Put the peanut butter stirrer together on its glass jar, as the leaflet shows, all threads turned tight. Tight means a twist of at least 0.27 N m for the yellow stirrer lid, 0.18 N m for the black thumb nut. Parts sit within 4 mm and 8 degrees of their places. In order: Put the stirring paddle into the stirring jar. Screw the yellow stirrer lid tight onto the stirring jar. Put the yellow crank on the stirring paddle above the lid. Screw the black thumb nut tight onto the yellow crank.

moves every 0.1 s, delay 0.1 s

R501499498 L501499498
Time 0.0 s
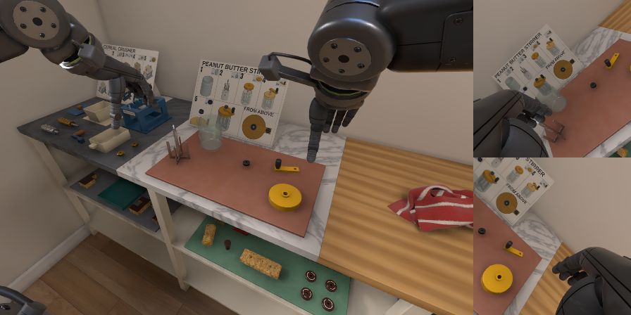C538 R530550326500600500543500590081t513490603i518589604m503590605r489590602l476588586e571495247 L448549349500600500457500410081t513510603i518411604m503410605r489410602l476412586e385527279 E525537

R501498498 L501497498
R501493498e499494501 L500493498e500494501
R500487499e499487501 L500487499e500488501
R500480499e499480502 L500480499e500480501
R500474498e500476501 L501473498e501474501
R501467498e500474500 L501467498e502470500
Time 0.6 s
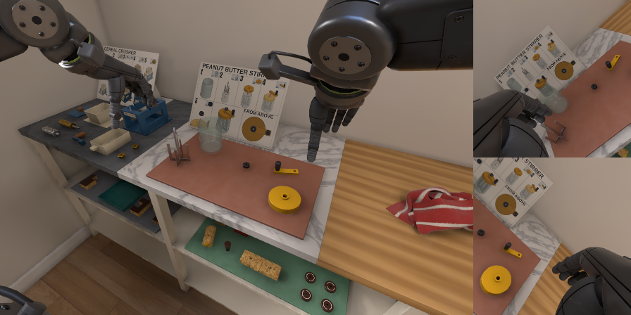C538 R530550326500600500543500590081t513490603i518589604m503590605r489590602l476588586e571495247 L448549349500600500457500410081t513510603i518411604m503410605r489410602l476412586e385526279 E525537

R501468498e500474500 L501468498e501471500
R501471498e499474501 L501471498e501473500
R500473498e499474501 L500473498e500474500
R500473499e499474501 L500473499e500474500
R500473499e500474501 L500472499e500474501
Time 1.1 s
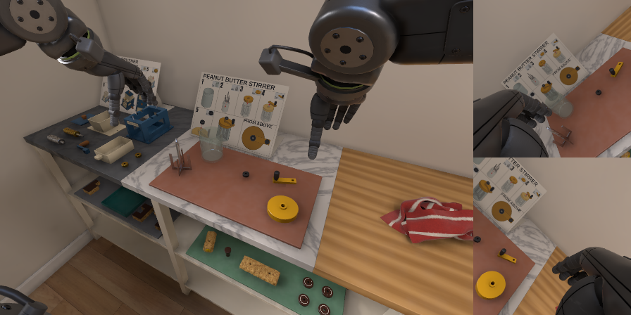C538 R530549325500600500543500590081t513490603i518589604m503590605r489590602l476588586e571495247 L448548349500600500457500410081t513510603i518411604m503410605r489410602l476412586e385525279 E525537

R501473498e500474501 L501472498e500473501
R501473498e500474501 L501472498e500473500
R501473498e500474501 L501473498e500474500
R501474498e499474501 L500474498e500474501
R500473498e499474501 L500473498e500474501
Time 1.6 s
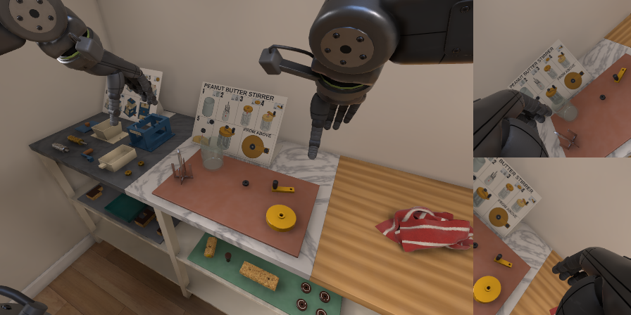C538 R530548325500600500543500590081t513490603i518589604m503590605r489590602l476588586e571495247 L448548349500600500457500410081t513510603i518411604m503410605r489410602l476412586e385525279 E525537

R500474498e499474501 L500474498e500474501
R500473498e499474501 L501473498e500473501
R501473498e500474501 L501473498e500474501
R501476498e500475502 L501475498e500475501
R501482499e500477502 L501481498e499480501
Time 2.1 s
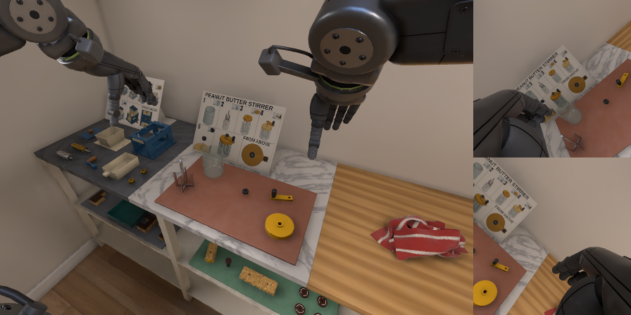C538 R530549325500600500543500590081t513490603i518589604m503590605r489590602l476588586e571495247 L448548349500600500457500410081t513510603i518411604m503410605r489410602l476412586e385526278 E525537

R501489499e499485502 L501489498
hold
hold
hold
hold
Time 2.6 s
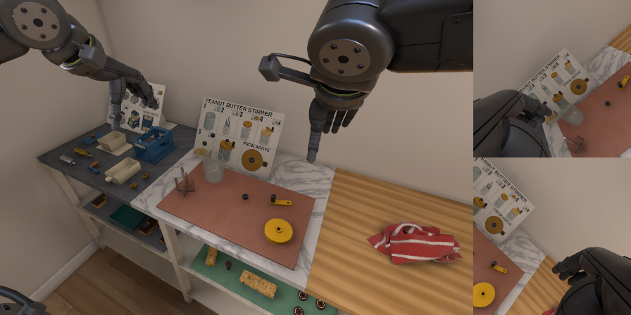C538 R530550326500600500543500590081t513490603i518589604m503590605r489590602l476588586e571495247 L448550349500600500457500410081t513510603i518411604m503410605r489410602l476412586e385527279 E525537

B502504500
B504510500
B507517499
B510523499
B513529499
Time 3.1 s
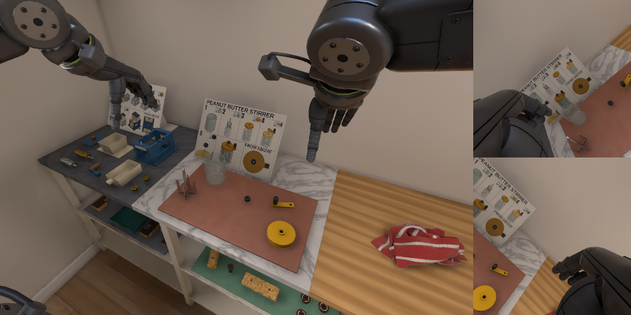C538 R530550326500600500543500590081t513490603i518589604m503590605r489590602l476588586e571495248 L448549350500600500457500410081t513510603i518411604m503410605r489410602l476412586e385527279 E525537

B515535498
B517540498
B518544498
B520547498
B522551497
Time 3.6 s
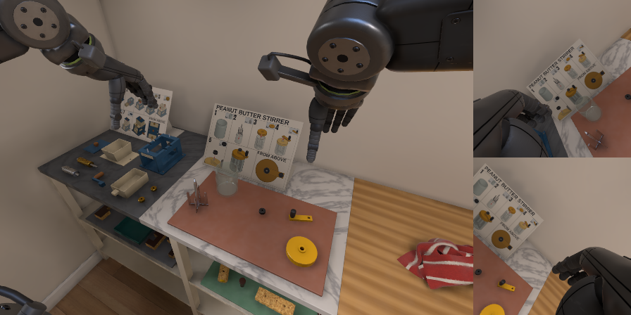C538 R530550326500600500543500590081t513490603i518589604m503590605r489590602l476588586e572495246 L448549349500600500457500410081t513510603i518411604m503410605r489410602l476412586e386527277 E525537

B524555497
B524557498
B525558498
B525559497
B525559497
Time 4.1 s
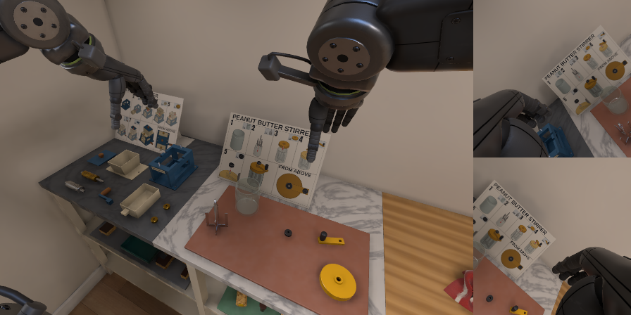C538 R530550326500600500543500590081t513490603i518589604m503590605r489590602l476588586e573495245 L448550349500600500457500410081t513510603i518411604m503410605r489410602l476412586e387527276 E525537

L501498497 B525558497
B524557497
B523555498
B522552498
B521549498
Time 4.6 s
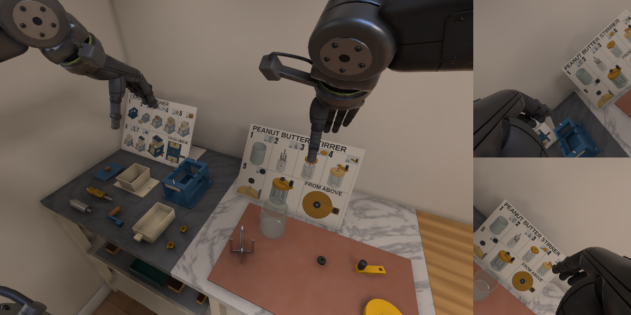C538 R531550325500600500543500590081t513490603i518589604m503590605r489590602l476588586e574495245 L448549349500600500457500410081t513510603i518411604m503410605r489410602l476412586e387526276 E525537

B520545498
B518540498
B515535498
B512530498
B510524499
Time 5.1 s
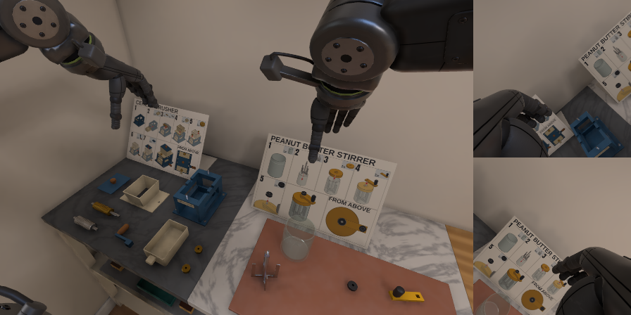C538 R531550325500600500543500590081t513490603i518589604m503590605r489590602l476588586e573495245 L448549349500600500457500410081t513510603i518411604m503410605r489410602l476412586e387526276 E525537

R501499496 B508518500
B505512500
hold
hold
hold
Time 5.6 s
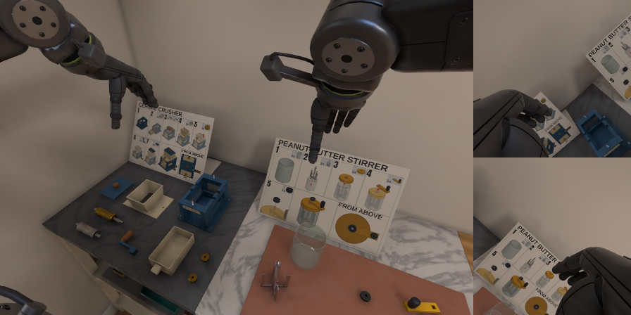C538 R531550325500600500543500590081t513490603i518589604m503590605r489590602l476588586e572495246 L448549349500600500457500410081t513510603i518411604m503410605r489410602l476412586e386526278 E525537

hold
hold
hold
E495502
E474512
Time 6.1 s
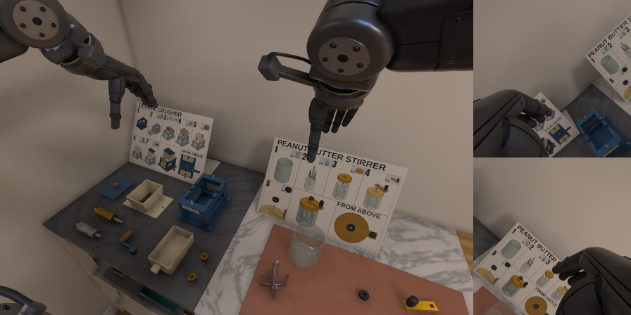C538 R530550326500600500543500590081t513490603i518589604m503590605r489590602l476588586e571495247 L447549349500600500457500410081t513510603i518411604m503410605r489410602l476412586e385527279 E525537

E443527
E410543
E388553
E381556
E393550
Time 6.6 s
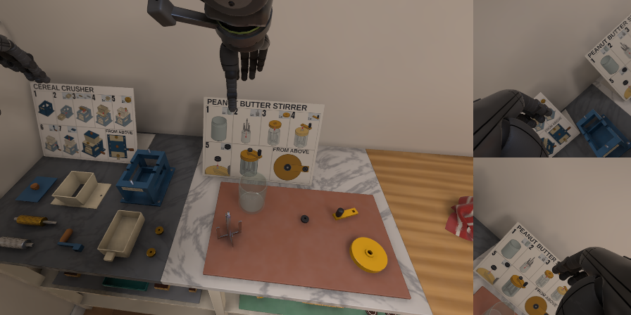C548 R490546333500600500505500600081t513490603i518589604m503590605r489590602l476588586e557491276 L404545323500600500495500400081t513510603i518411604m503410605r489410602l476412586e373522235 E502548

E422537
hold
hold
hold
L502499499
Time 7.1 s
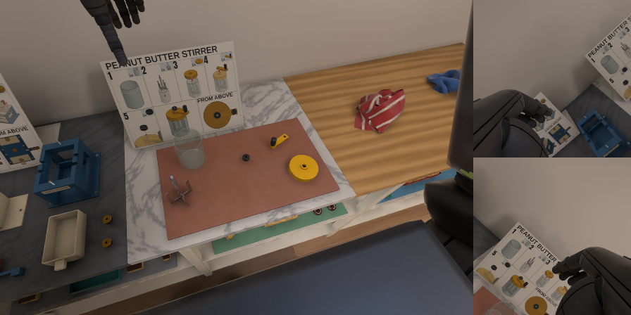C557 R456543328500600500472500596081t513490603i518589604m503590605r489590602l476588586e538487296 L378542290500600500528500404081t513510603i518411604m503410605r489410602l476412586e378519196 E483557

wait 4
Lr500506501l500501500
Li501500500m501500500r500528499l501515506
Li502500500r501552479l504541500
Lm502500500r502546457l506552478
Lr500525460l504535462
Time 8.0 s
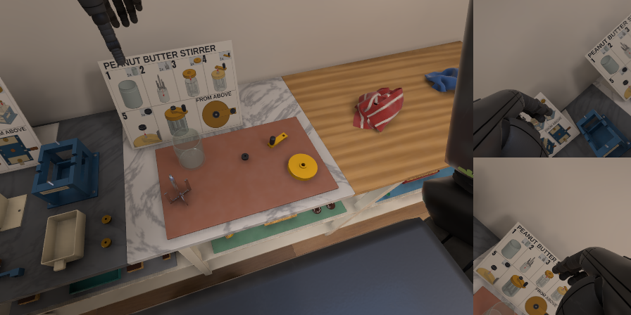C557 R455543327500600500472500596081t513490603i518589604m503590605r489590602l476588586e538487296 L378542290500600500528500404081t513510603i519411604m504410605r491443599l478432592e378519196 E483557

Lr501504478l502512468
Lr500500492l500500485
Lr500499497l500500495
Rt500499500i500501500 Lr500500497l500500497
Rt500495498i500506497m500503498r500501499
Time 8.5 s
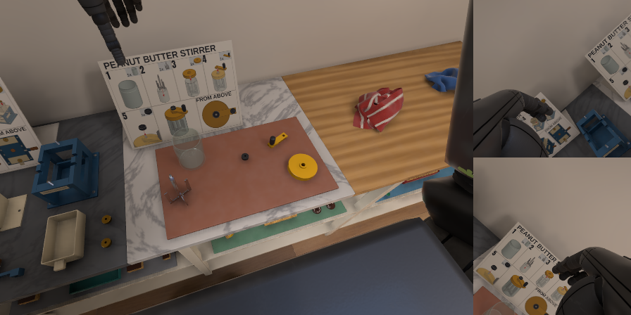C557 R455543327500600500472500596081t513490603i518589604m503590605r489590602l476588586e538487296 L378542290500600500528500404081t513511603i520411604m506410605r491466557l482467552e378519196 E483557

Rt499488493i500514492m500510494r500507496l500503498
Rt500483489i500518488m500516490r500512493l499508494
Rt498485488i500517487m500514490r500514491l498514487
Rm500511491r500513490l499512489
Rr500509493l498511489
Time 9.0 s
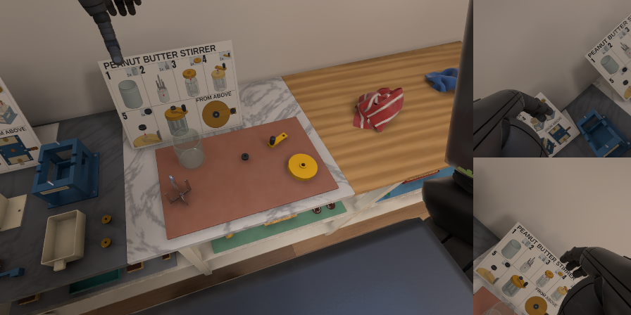C557 R455543327500600500472500596081t511471591i518607592m503606595r489603594l475597579e538487296 L378542290500600500528500404081t513511603i520411604m506410605r491467555l482467550e378519196 E483557

Rt502498499r500506495
Rt502499499
R507503500500498500500t502504504i500495504m500496504r500495504l502496505 L504506500500502500500t500495501i500508501m500505500e500500500
R518511503500493500500r500495504 L509521503500506500500t500490501i500513501m500511500e497507500
R532522506500488500500i500495504m500496504r500495504 L515538506500510500500t500489501i500513500m500512500e493516502
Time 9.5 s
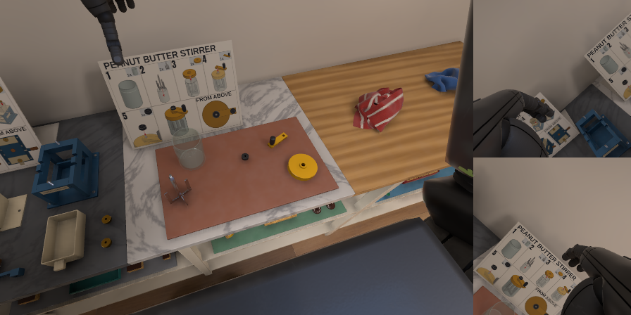C557 R456543328500600500471500596081t513471591i518607592m503608593r489608590l475601574e538487297 L378543290500600500527500404080t513507604i520417605m505414605r491467555l482467550e378519196 E483557

R545532509500482500500t500503502i500496504m500495504r500496503 L521554509500514500500t500488500i500511500m500512500
R554539511500478500500 L525563512500517500500t500488500i500512500m500512500
R558542512500476500500t500502501e567530518 L528568513500518500500t500488500i500512500m500512500
R559544511499476500500i500498501e568536514 L531567514500519500500t500488500i500511500m500512500
R559544510499476500500t500505503i500496502m500498501e568541509 L536565514500519500500t500490500i500505500m500505500
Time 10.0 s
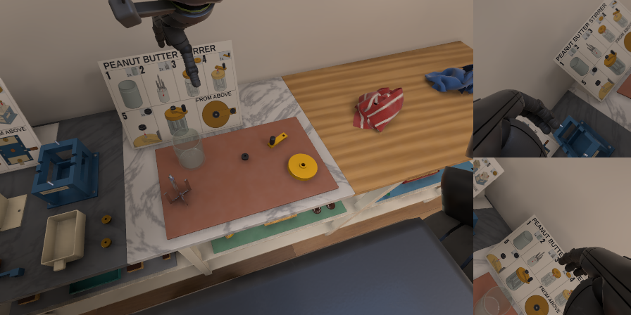C557 R476558332500600501445499583081t513475594i518603597m503602598r489603594l476599577e560495303 L387568295500600499505499400041t513489605i520437605m505434605r491467555l482467550e373529198 E483557

R559544510500475500500t500501501i500500499m500501500 L542560515501519500500t500497500i500503500m500505500e487591532
R559544511500475500500i500501499e567559501 L549553517501519500500t500497500m500504500e495605541
R559544511500475500500m500501499e564567496 L556546519501518500500i500502500m500502500e503590546
R560545512500476500500e558567488 L562541521500519500500t501490498i500506499m500505499r500499499l501500498e509564549
R561545512500476499500 L565539521500519501500t500498500i500501500m500501500r500499500l501500500e511546549
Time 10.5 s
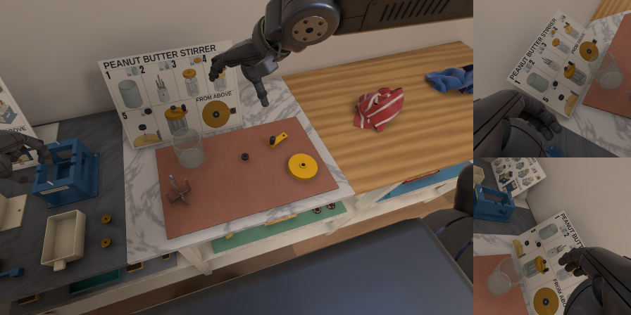C557 R500577337499600500418499557081t513476595i518602596m503603597r489603594l476599577e589517305 L406592302501600500477500403027t513481605i520442605m505441605r491467555l482467550e370562212 E483557

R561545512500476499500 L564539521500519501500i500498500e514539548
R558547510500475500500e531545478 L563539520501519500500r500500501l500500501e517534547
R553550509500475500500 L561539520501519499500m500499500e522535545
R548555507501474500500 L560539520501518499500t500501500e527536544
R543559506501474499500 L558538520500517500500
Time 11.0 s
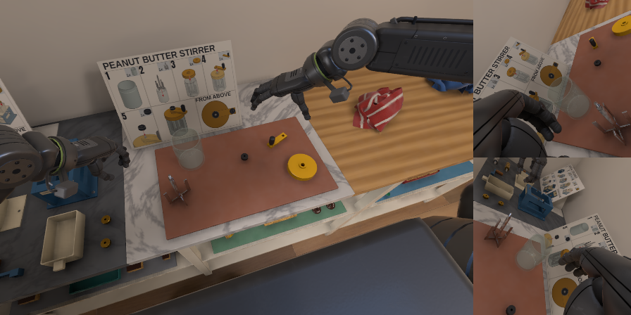C557 R525598342499600499403499524081t513476595i518602596m503603597r489603594l476599577e606539296 L433609312500600500451500413025t513479605i520441605m505442605r491466556l482467550e376580232 E483557

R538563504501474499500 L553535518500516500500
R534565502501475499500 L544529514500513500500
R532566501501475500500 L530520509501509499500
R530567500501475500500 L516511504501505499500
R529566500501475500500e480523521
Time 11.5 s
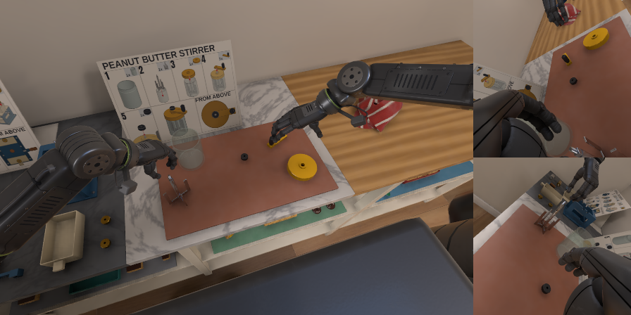C558 R540626343500600499401499487081t513476595i518602596m503603597r489603594l476599577e606548296 L452622318500600500434499425026t513480605i520441605m505441605r491466556l482467550e387592246 E483557

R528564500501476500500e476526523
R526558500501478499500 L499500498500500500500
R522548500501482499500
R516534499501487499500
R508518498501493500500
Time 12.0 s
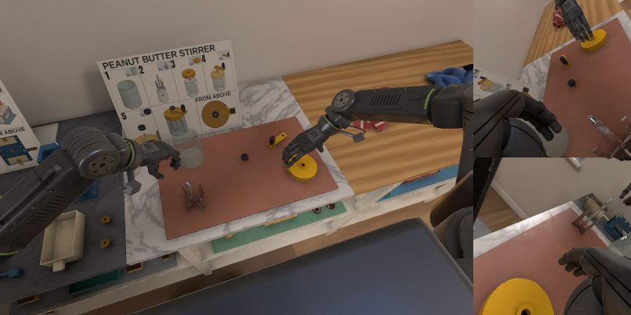C558 R552651344499600499410499456081t513476595i518602596m503603597r489603594l476599577e597559305 L454622318500600500433500425026t513480605i520441605m505441605r491466556l482467550e389593247 E483557

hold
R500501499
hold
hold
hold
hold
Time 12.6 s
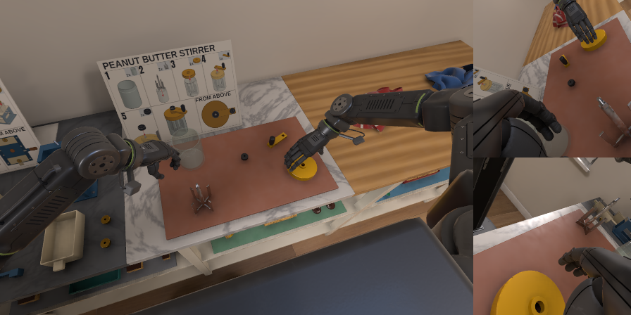C558 R553654344499600500412499453081t513476595i518602596m503603597r489603594l476599577e595563306 L453622318500600500434500425026t513480605i520441605m505441605r491466556l482467550e389593247 E483557

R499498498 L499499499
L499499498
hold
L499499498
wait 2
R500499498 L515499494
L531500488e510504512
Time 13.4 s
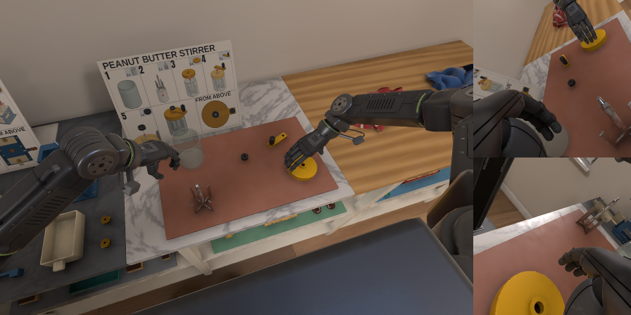C558 R553654344499600500412499453081t513476595i518602596m503603597r489603594l476599577e595562306 L453622318500600500434500425026t513480605i520441605m505441605r491466556l482467550e388593247 E483557

L544505484e514506516
R500499499 L546511483e518510515
L535520487
L521527492
L508532496
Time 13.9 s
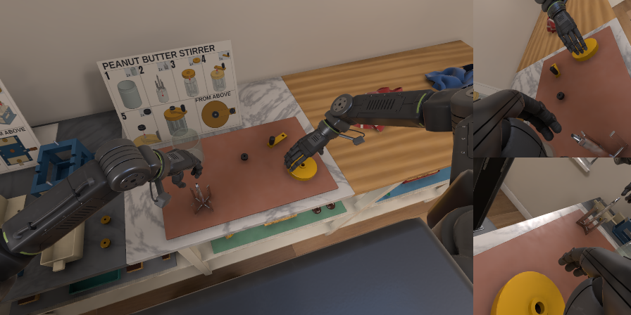C558 R553654343499600500412499453081t513476595i518602596m503603597r489603594l476599577e595562306 L468626313500600500434500425026t513480605i520441605m505441605r491466556l482467550e394597252 E483557

L502532497
L500523497
hold
hold
Lt500497500i500502500m500503500
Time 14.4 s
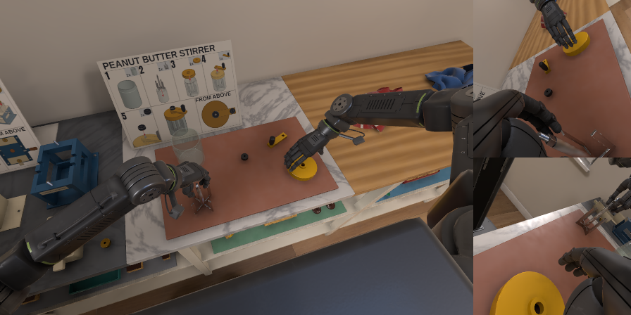C558 R553654343499600500412499453081t513476595i518602596m503603597r489603594l476599577e595562306 L471637312500600500433500425026t513480605i520441605m505441605r491466556l482467550e397601249 E483557

Lt500495500i500504500m500505500
Lt500495500i500504500m500505500
Lt500495500i500504500m500505500
Lt500496500i500504500m500505500
Lt500496500i500504500m500505500
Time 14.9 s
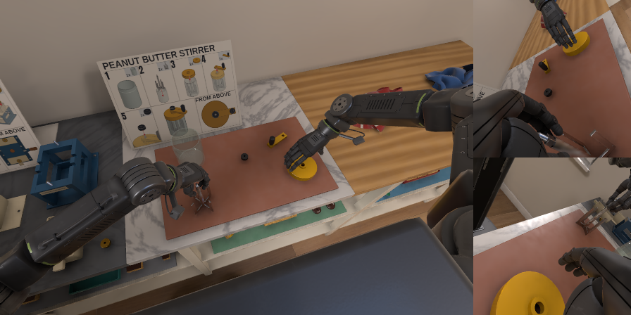C558 R553654343499600500412499453081t513476595i518602596m503603597r489603594l476599577e595562306 L471637312500600500434500425016t513475605i520445605m505447605r491466556l482467550e397601249 E483557

Lt500495500i500505500m500505500
Lt500495500i500505500m500505500
Lt500499500i500505500m500500499
L499500499t500497499i500501500m500502499
Lt500492497i499502499m499504498r500500499l500500499
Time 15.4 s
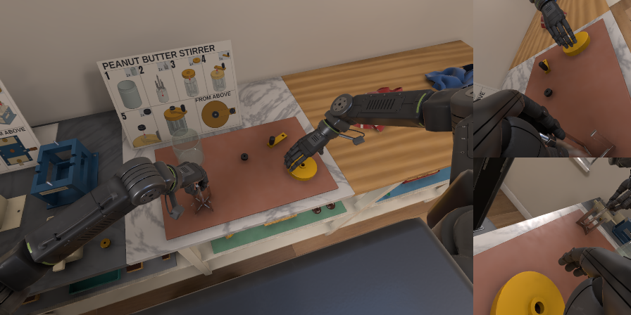C558 R553654343499600500412499453081t513476595i518602596m503603597r489603594l476599577e595562306 L471637312500600500434500425007t513471605i520451606m506451606r491466556l482467550e397601249 E483557

Lt501490497i499503498m499506498r500500497l501500498
Li499504498m500505498
Lr500500498l501500498
Lr500500498l500500498
Lt500491497r500500498
Lr500500498l500500498
hold
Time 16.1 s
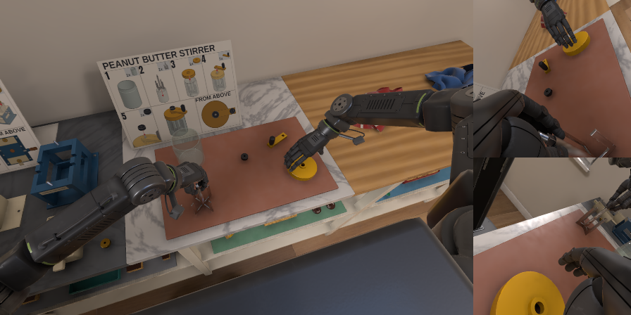C558 R553654343499600500412499453081t513476595i518602596m503603597r489603594l476599577e595562306 L471637312500600500434500425005t513469605i520451605m506453605r492466551l482467546e397601249 E483557

Lr500500498l501499498
L499491499
L499475501500499500500
L498458504500497500500i499505498r500499498l500499499
L497445509500494500500t500490496i499506498e491473526
L495439512500492500500t500488496m499505498l500499499e486458534
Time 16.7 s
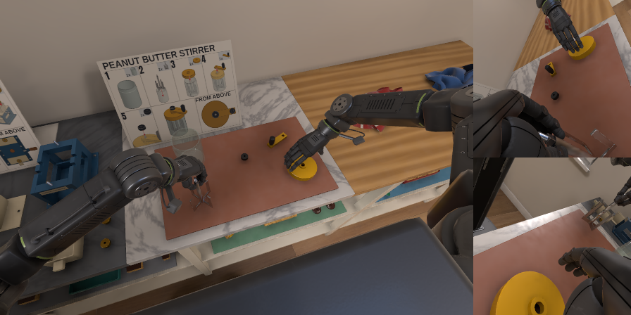C558 R553654343499600500412499453081t513476595i518602596m503603597r489603594l476599577e595562306 L471628313500600500435500424005t513469604i520451605m506453605r492466548l482466544e396599251 E483557

L494437514500491500500m499506498r500499499l500499499e483445538
L493437516500490500500i499507498e483439536
L493437518500490500500m500506497e486435533
L490444525500490499500r499499499e491434528
L487455536500489499500e496439523
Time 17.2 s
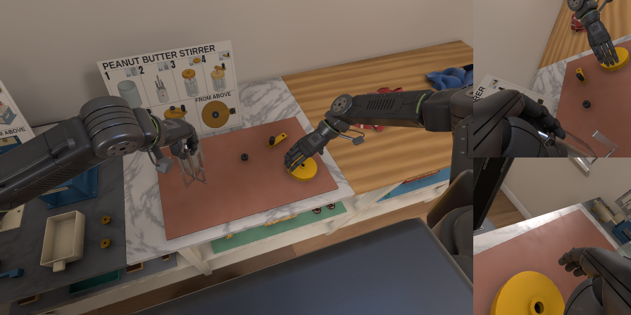C558 R553654343499600500412499453081t513476595i518602596m503603597r489603594l476599577e595562306 L468602320500600500446500416003t513468604i521451605m505454605r492465547l482465543e390578265 E483557

L483470547500489500500e501447519
L480484555500489500500e507464517
L479499557501490500500e512483516
L480512555501490500500
L483521545501492500500
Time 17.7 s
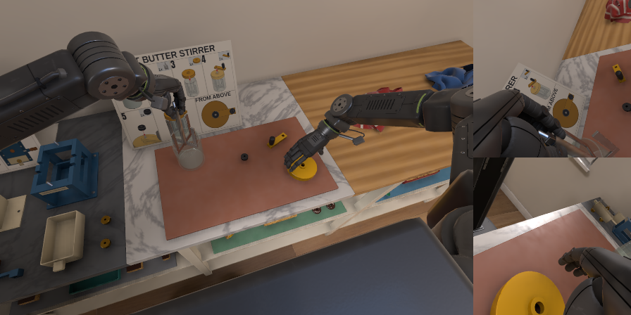C558 R553654343499600500412499453081t513476595i518602596m503603597r489603594l476599577e595562306 L461593342500600499460499408003t513468604i521451605m505454605r491464547l482464543e391558274 E483557

L488528531501494500500
L493525517e509519503
L497517506t501489496m500504498
hold
hold
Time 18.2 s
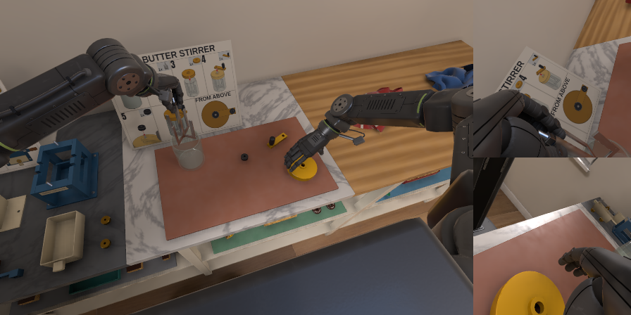C558 R553654343499600500412499453081t513476595i518602596m503603597r489603594l476599577e595562305 L458603353500600499466500406003t513468604i521451605m505454605r491464547l482464543e396563277 E483557

hold
hold
L499500499i498508497
L499502500
L499503501
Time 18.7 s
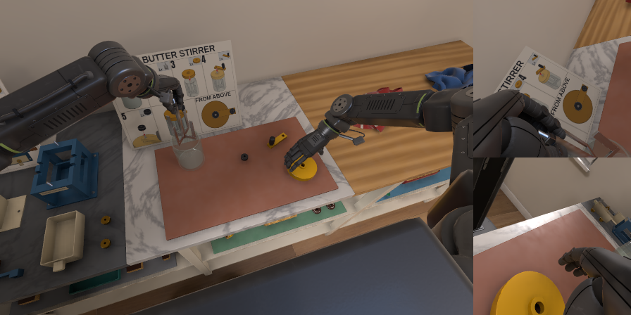C558 R553654343499600500412499453081t513476595i518602596m503603597r489603594l476599577e595562305 L458603353500600500466500406003t513468604i521451605m505454605r491464547l482464543e396563277 E483557

L500503501
L500503500
L500503499
L499502498
hold
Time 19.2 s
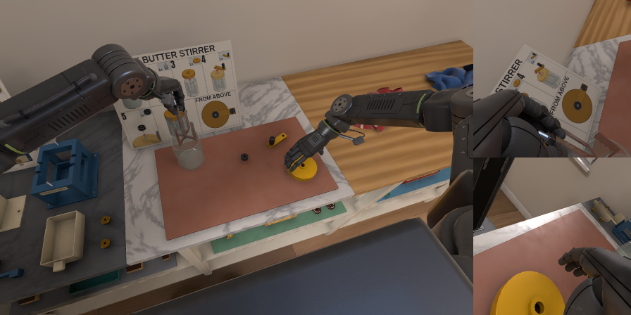C558 R553654343499600500412499453081t513476595i518602596m503603597r489603594l476599577e595562305 L458605354500600500466500406003t513468604i521451605m505454605r491464547l482464543e397564277 E483557

hold
hold
L499502499
L499505498
L500509498
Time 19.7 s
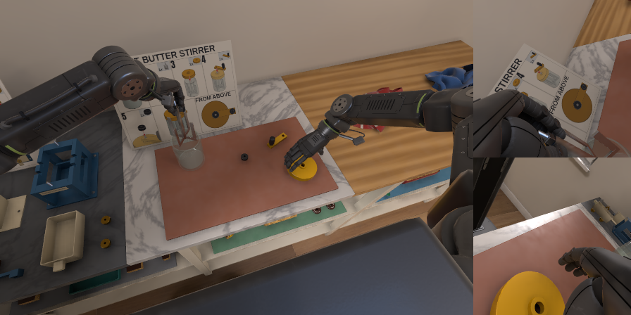C558 R553654343499600500412499453081t513476595i518602596m503603597r489603594l476599577e595562305 L457606354500600500466500406003t513468604i521451605m505454605r491464547l482464543e397565277 E483557

L500511498
L500515498
L499520498501499500500
L499528497502497500500
L500534496503496500500
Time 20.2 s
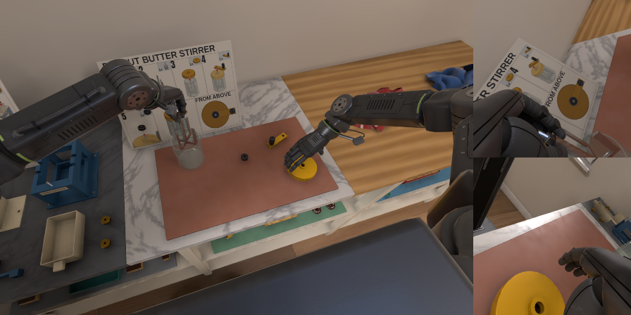C558 R553654343499600500412499453081t513476595i518602596m503603597r489603594l476599577e595562305 L458613354500600500467500406003t513468604i521451605m505454605r491464547l482464543e397568277 E483557

L500539494503495500500
L500540495503496500500
L499537496i497509496m500503498e505517496
L499531497
L499524498
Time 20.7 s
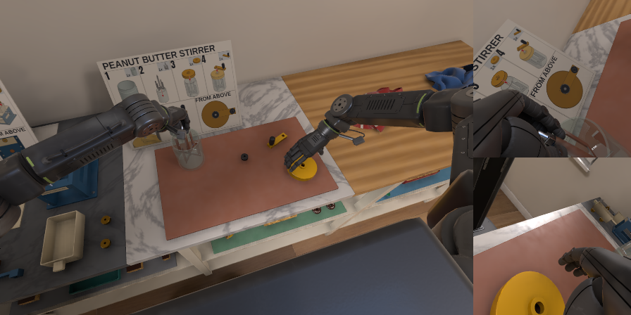C558 R553654343499600500412499453081t513476595i518602596m503603597r489603594l476599577e595562305 L458629353500600504472503404003t513468604i520451605m505454605r491464547l482464543e399577274 E483557

L500517498i499508497m500503499
L499509498
hold
hold
hold
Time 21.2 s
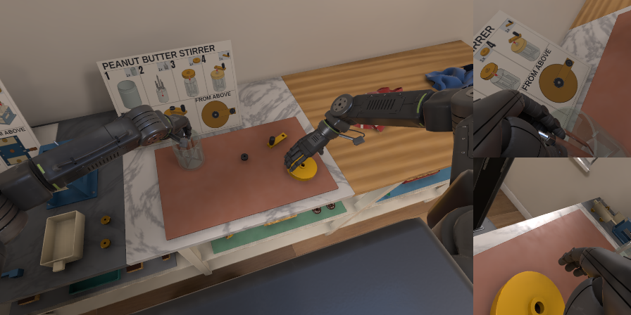C558 R553654343499600500412499453081t513476595i518602596m503603597r489603594l476599577e595562305 L458635353500600504472504404003t513468604i521451605m505453605r491464547l482464543e400580274 E483557

L500500499t501494498i499504498m500502499
Lt500501500i499500500m500501500
Li500499500m500499500
Lt500501500i500498500m500498500
Lt500502500i500498500m500497500
Lt500503500i500497500m500496500
Lt500508500i500492500m500490500r500501503l500502502
Lt500509500i500492500m500490500l500501502
Li500495500r500501506l501502504
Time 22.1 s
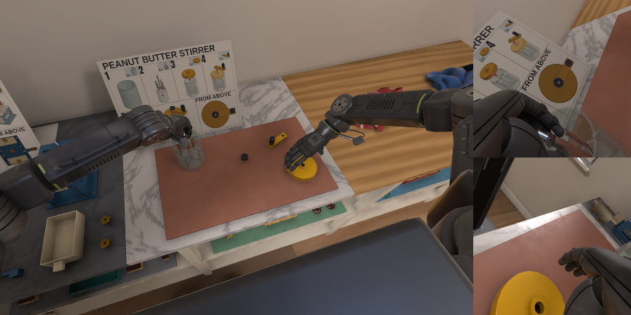C558 R553654343499600500412499453081t513476595i518602596m503603597r489603594l476599577e595562306 L458635353500600504472504404015t513474604i521445605m505448605r491464547l482465543e400580274 E483557

Ll500500503
Ll500500502
Li499500500r500500502l500500501
Ll500500501
Ll500500501
L499491498r500500501l500500501
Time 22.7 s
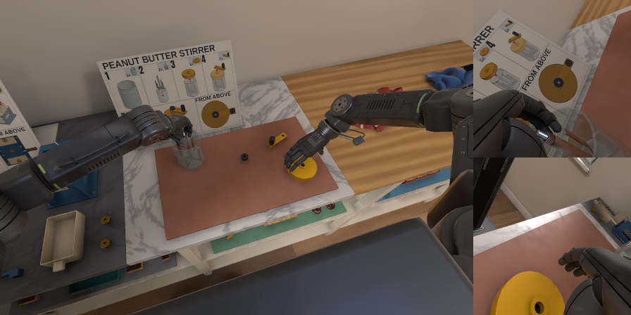C558 R553654343499600500412499453081t513476595i518602596m503603597r489603594l476599577e595562306 L458635353500600504472504404028t513481604i520440605m505440605r491466554l481466548e400580274 E483557

L499477498
L497465501500499498500t500506500i500494500m500494500l501500501
L492460506500497495500t500511500i500489500m500489500
L484466514501494488500t500516500i500485500m500485500r500501501
L474479524501490478500t500518500i500483500m500483500l500501501
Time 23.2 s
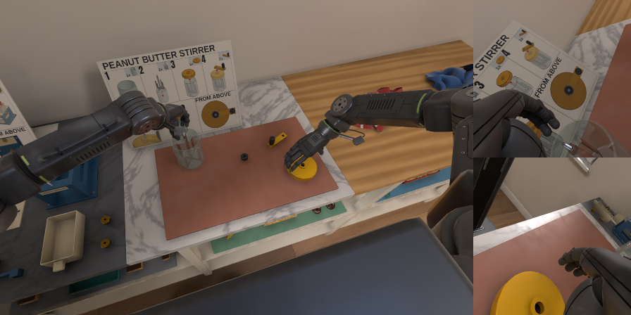C558 R553654343499600500412499453081t513476595i518602596m503603597r489603594l476599577e595562306 L456624354503600504474505403043t513488605i520432605m505432605r491466555l482466549e398576274 E483557

L467494527501487470500t500518500i500483500m500483500
L465505525502485466500t500514499i500487499m500486500e494513487
L469514514502484465500
L474522500502483465500
L481530485502483464500
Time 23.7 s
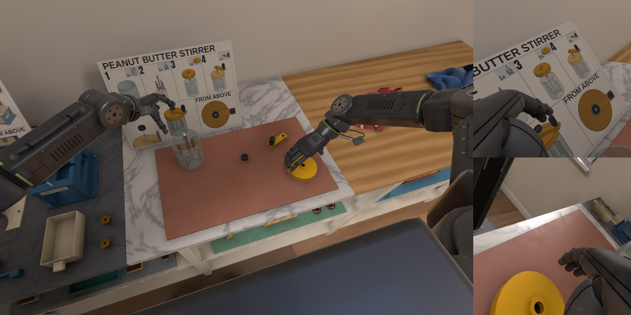C558 R553654343499600500412499453081t513476595i518602596m503603597r489603594l476599577e595562305 L446624364545589509497512401081t513510603i520411604m505411606r491467556l482467550e395579269 E483557

L487537473502483464500
L491542465502484464500
L494544462502484465500
L494542464502484467500
L495538467502485471500
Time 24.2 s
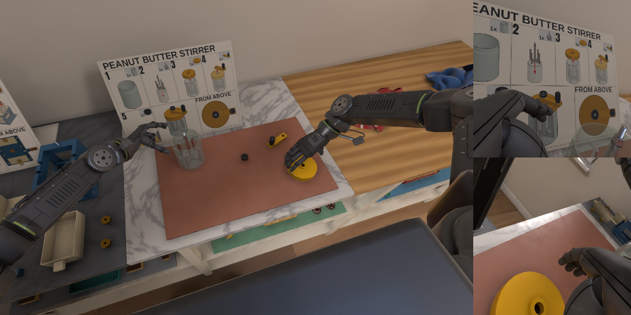C558 R553654343499600500412499453081t513476595i518602596m503603597r489603594l476599577e595562306 L442639354580555525526507404081t513511603i520411604m505410606r491467556l482467550e394595252 E483557

L496529474501489478500
L497517484501493487500
hold
L500502497
hold
